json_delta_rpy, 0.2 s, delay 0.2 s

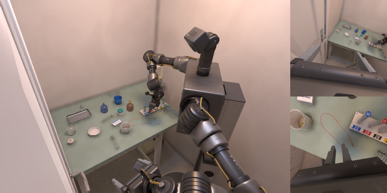R 358 -252 132, 29 -2 -96, -8 -100 -1, 20. L 279 492 437, 73 -48 -48, -53 -85 3, 110. Base. Camera 139 854 1037, 19 -80 -56, -97 -25 3

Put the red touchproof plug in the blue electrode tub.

{"right": {"position": {"x": -16.0, "y": -17.5, "z": -21.4}, "rotation": {"roll": -0.4, "pitch": 0.3, "yaw": -2.2}}}
